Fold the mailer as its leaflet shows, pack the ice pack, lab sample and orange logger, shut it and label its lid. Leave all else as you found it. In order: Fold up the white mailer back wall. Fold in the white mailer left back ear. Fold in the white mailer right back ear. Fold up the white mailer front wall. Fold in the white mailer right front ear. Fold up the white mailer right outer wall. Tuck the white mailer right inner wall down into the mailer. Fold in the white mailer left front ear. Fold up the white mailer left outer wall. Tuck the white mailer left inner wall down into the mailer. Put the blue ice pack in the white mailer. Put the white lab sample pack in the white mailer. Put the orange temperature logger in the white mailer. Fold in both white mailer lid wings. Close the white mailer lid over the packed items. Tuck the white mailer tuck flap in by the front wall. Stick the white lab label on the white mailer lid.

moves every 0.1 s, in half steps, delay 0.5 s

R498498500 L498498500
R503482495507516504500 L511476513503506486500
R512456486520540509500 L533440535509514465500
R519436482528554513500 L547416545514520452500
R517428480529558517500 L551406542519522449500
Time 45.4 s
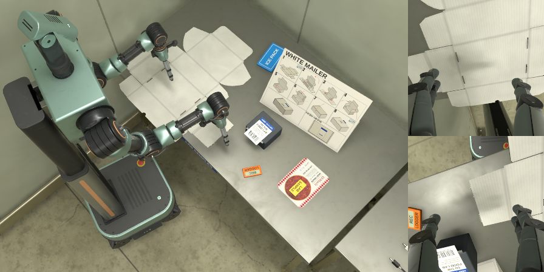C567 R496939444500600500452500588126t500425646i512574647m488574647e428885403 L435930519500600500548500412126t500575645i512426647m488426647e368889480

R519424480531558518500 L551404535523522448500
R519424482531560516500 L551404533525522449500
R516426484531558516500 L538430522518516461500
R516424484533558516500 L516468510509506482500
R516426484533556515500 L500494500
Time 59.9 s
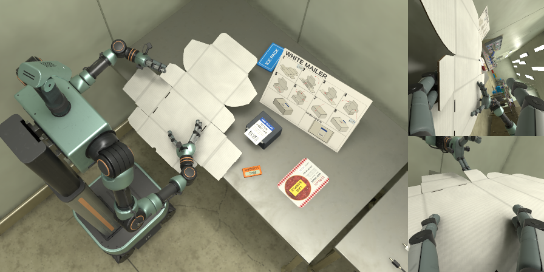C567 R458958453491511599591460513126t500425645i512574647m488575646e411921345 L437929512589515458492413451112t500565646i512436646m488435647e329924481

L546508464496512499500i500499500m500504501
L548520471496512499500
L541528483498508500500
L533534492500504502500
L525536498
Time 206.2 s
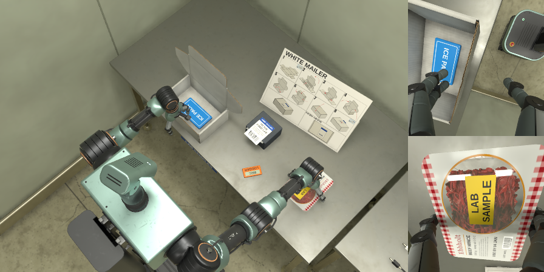C567 R591956382513599499430510570126t500426645i512593635m488591636e526878330 L453934450508600504447508416100t500559645i512442647m488442647e386899405

hold
Rt500503501i500498501m500497501
Rt500504501i500498501m500497501
Rt500505502i500497502m500497502
Rt500505502i500497502
Rt500505502i500496502m500497502
Rt500506502i500496502m500496502
Rt500507502i500496502m500495502
Rt500508502i500496502
R499496498i500495503m500495503
R499490498t500508502
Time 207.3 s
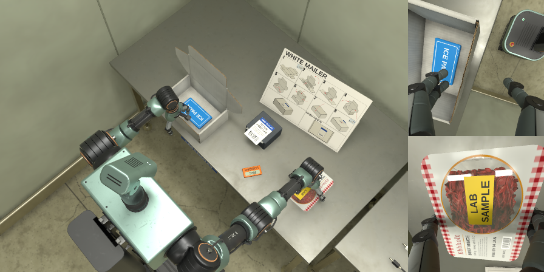C567 R591956382513599499430510570126t500429646i512588637m488587637e527878330 L453934450508600504447508416100t500559645i512442647m488442647e386899405

R499478498t500508502i500494503m500494503
R499464498t500509503m500494503
R499454498t500509503i500494503m500493504
R499452498t500510503m500492504
R499462496t500507502i500494503m500493503
R499482498t500507502i500494503m500494503
R499494498t500483495i500506498m500488504
Rt500488495i500503501m500486504
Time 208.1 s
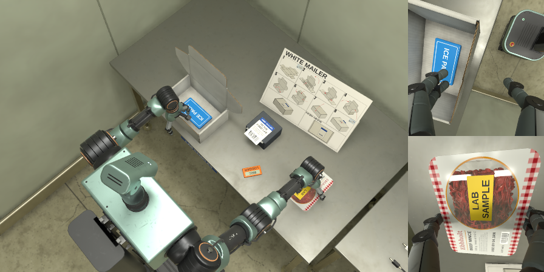C567 R591953382513599499430510570126t500433648i512586638m488585638e526880329 L453934451508600504447507416100t500559645i512442647m488442647e386899405

Ri500502500
Ri500497502m500492501
Rt500502499i500495503m500494500
Rm500495500
Ri500496502m500494500
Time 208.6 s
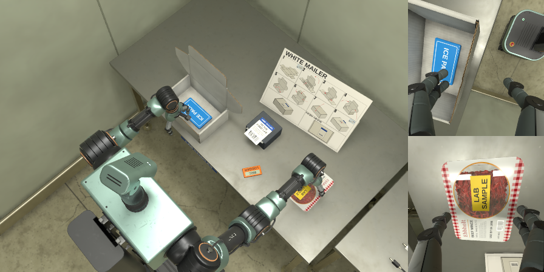C567 R591945382513599499430510570119t500441651i512580642m488573644e525881329 L453934450508600504447508416100t500559645i512442647m488442647e386899405

Rt500502500i500495503m500494501
Rm500494500
Rt500502500i500496502m500495500
Rt500502500i500495501m500495500
Rt500501500i500492501m500500501
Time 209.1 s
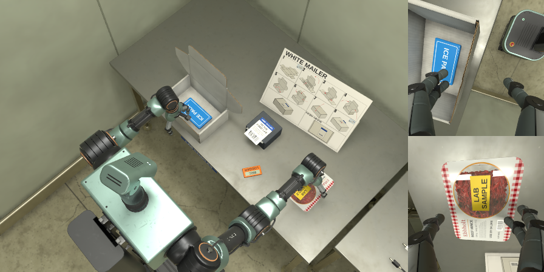C567 R591945382513599499430510570119t500433646i512579644m488559646e525881328 L453934450508600504447508416100t500559645i512442647m488442647e386899405

Rt500489500i500501500m500523500
Rt500482496i500512495m500532495
Rt500476489i500517491m500533488
Rt500475483i500526484m500525486
Rt500479484i500522486m500522486
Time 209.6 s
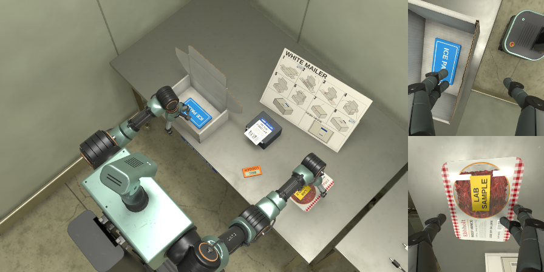C567 R591945382513599499430510570109t500436646i512573647m488551647e525881328 L453934450508600504447508416100t500559645i512442647m488442647e386899405

Ri500515490
Rt500494494m500508494
hold
hold
R499508498i500501499
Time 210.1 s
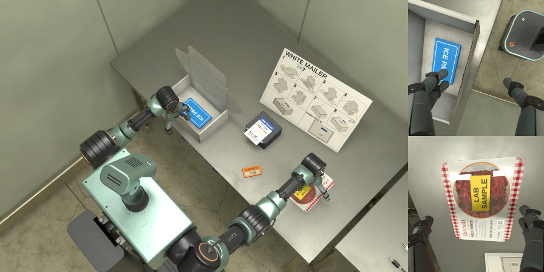C567 R591945382513599499430510570126t500411637i512587639m488587638e525881328 L453934450508600504447508416100t500559645i512442647m488442647e386899405

R500526498
R501538496
R503538495
R506532491
R509522488
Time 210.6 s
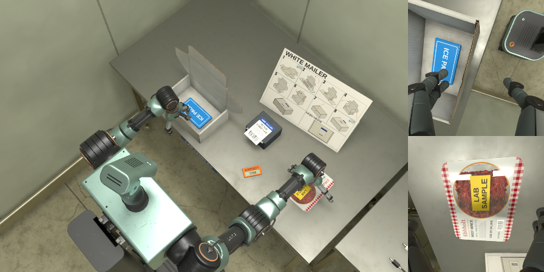C567 R591945382513599499430510570126t500399626i512601629m488601630e525881328 L453934450508600504447508416100t500559645i512442647m488442647e386899405

R507512489
hold
R499500496500502500500
hold
hold
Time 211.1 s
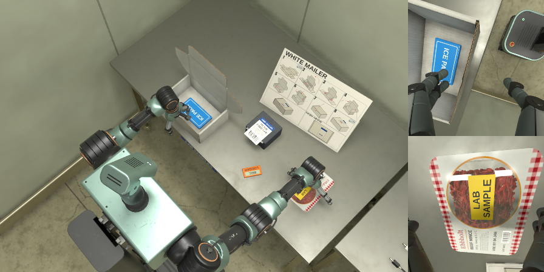C567 R592954382513599498430511570126t500399626i512602629m488601630e527879329 L453934450508600504447508416100t500559645i512442647m488442647e386899405

Rt500501502i500501499
Rt500510510
Rt500515513
Rt500516512
Rt500516510
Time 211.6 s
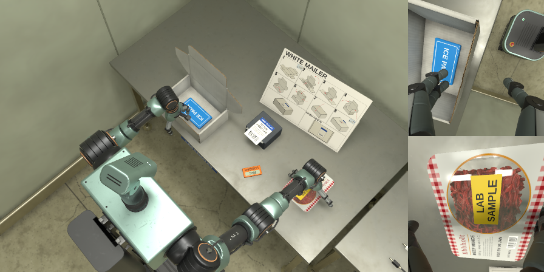C567 R593956380513599499430510571126t500399626i512602629m488601630e528877329 L453934450508600504447508416100t500559645i512442647m488442647e386899405

Rt500521511
Rt500522510
Rt500522508
Rt500523507
Rt500523505
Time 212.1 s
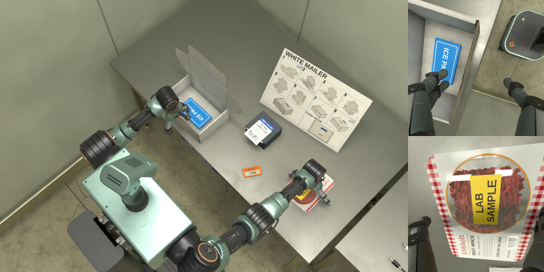C567 R593956380513599498430510571126t500414639i512602629m488601630e528877329 L453934450508600504447508416100t500559645i512442647m488442647e386899405

Rt500524504
Rt500524504
Rt500523503
Rt500502500i500495505m500495505
Rt500490497i500489509m500489509
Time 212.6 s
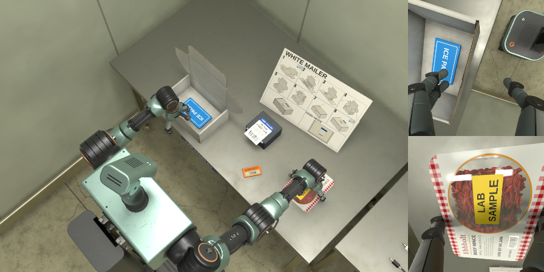C567 R593956380513599498430511571126t500441652i512602629m488601629e528877329 L453934450508600504447508416100t500559645i512442647m488442647e386899405

Rt500488497i500488510
Rt500495499i500491508m500491507
Rt500503501i500494505
Rt500504501i500496504m500497503
Rt500501500i500496503
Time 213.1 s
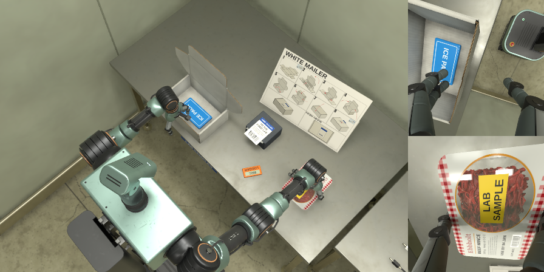C567 R593955380513599499430510571126t500450654i512604627m488603628e528877329 L453934450508600504447508416100t500559645i512442647m488442647e386899405

R499502496499500498500t500500499m500497502
hold
hold
Rt500501500i500497503m500498502
Rt500499499i500495504m500496503
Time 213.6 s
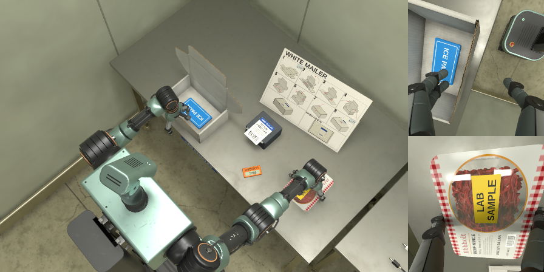C567 R593955381513599499430509571126t500439651i512600632m488598633e528877329 L453934450508600504447508416100t500559645i512442647m488442647e386899405

R497500497t500497499i500492506m500494504
Rt500487495i500491507m500494505
Rt500490495i500492506m500494504
Rt500497499i500492506m500494505
Rt500521507i500491506m500493504
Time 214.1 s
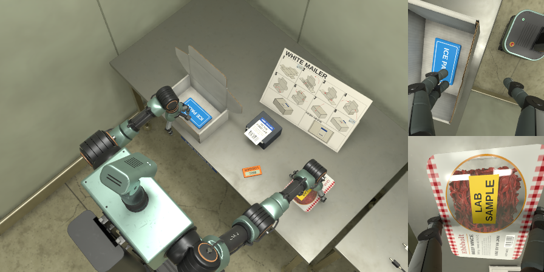C567 R593956380513599499430510571126t500436649i512599632m488597634e528878329 L453934450508600504447508416100t500559645i512442647m488442647e386899405

Rt500523508i500491506m500494504
Rt500523507i500491506m500493505
Rt500523506m500491506
Rt500523505
Rt500523505
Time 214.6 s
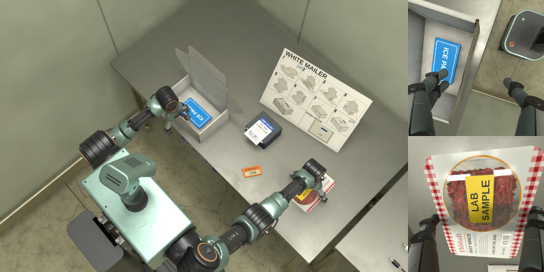C567 R592955381513599500430509571126t500427646i512595636m488592638e528878329 L453934451508600504447508416100t500559645i512442647m488442647e386899405

Rt500524505
hold
hold
hold
R495504495
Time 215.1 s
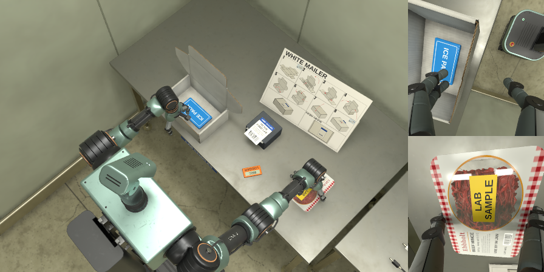C567 R593955381514599499430511571126t500439651i512595636m488594636e528878329 L453934450508600504447508416100t500559645i512442647m488442647e386899405

R498498493
R498494493
R497488495
R497480497
R497476497
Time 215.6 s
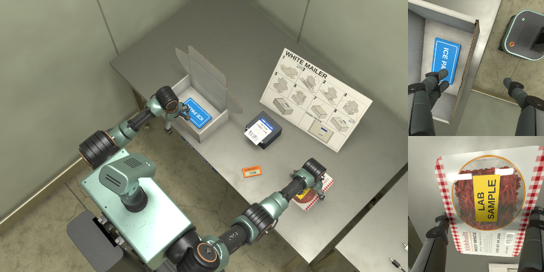C567 R593954381514599499430511571126t500444653i512597634m488596635e528878329 L453934450508600504447508416100t500559645i512442647m488442647e386899405

R497474497
R496474499t500512501m500496502
R498472500t500512501i500495503m500496502
R498472500t500512501
R499480498t500508500
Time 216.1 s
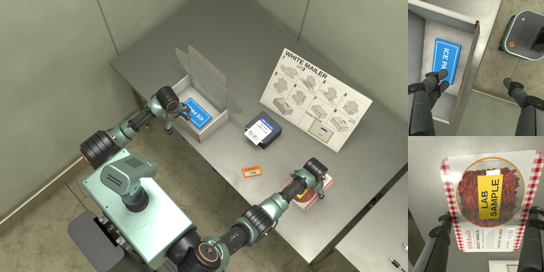C567 R593951380513599499430510571126t500451655i512595636m488593637e527879328 L453934450508600504447508416100t500559645i512442647m488442647e386899405

R499488498m500499501
hold
hold
Rt500482498i500500499m500501499
Rt500476498i500497501m500500499
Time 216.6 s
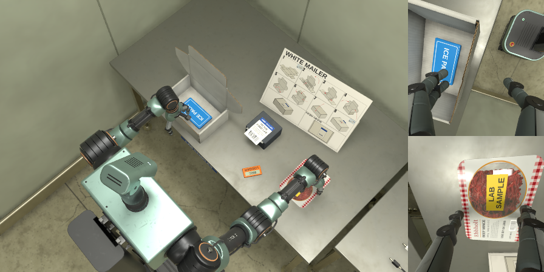C567 R593944380514599499430511571097t500469657i512584643m488582644e526881327 L453934450508600504447507416100t500559645i512442647m488442647e386899405

Rt500476497i500496502m500499500
Rt500477495i500493503m500495502
Rt500477493m500493502
Rt500478492m500494502
Rt500480490i500498500
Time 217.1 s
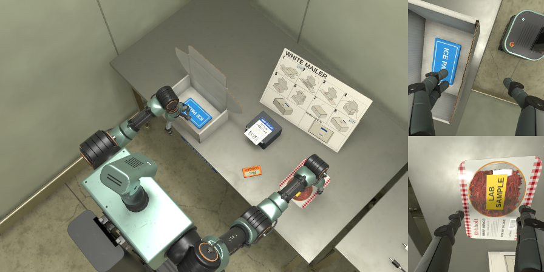C567 R593944380514599499430511571102t500463656i512583643m488582644e526881327 L453934450508600504447508416100t500559645i512442647m488442647e386899405

Rt500481489
Rt500482488i500499500
hold
Rm500499500
hold
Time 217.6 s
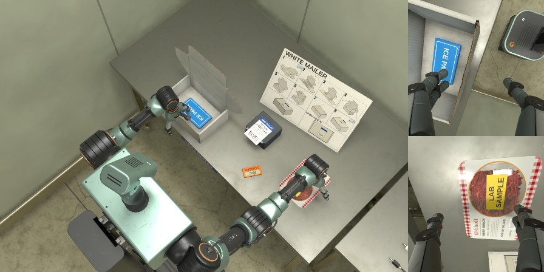C567 R593944380514599499430511571126t500427647i512575646m488575646e526881327 L453934450508600504447508416100t500559645i512442647m488442647e386899405

R496498501501500502500
R484502513508500508500
R471508526515502514500
R466510531518502517500
R468508531516502516500
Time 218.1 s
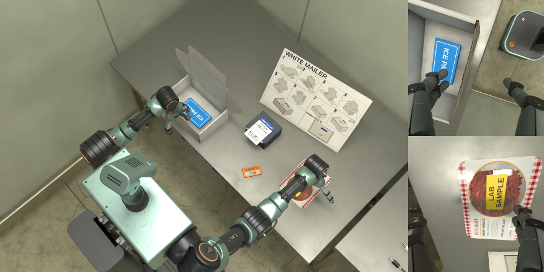C567 R593944380514599499430511571126t500406634i512574646m488574646e526881327 L453934450508600504447508416100t500559645i512442647m488442647e386899405

R479504519512500511500
R490502508
hold
hold
hold
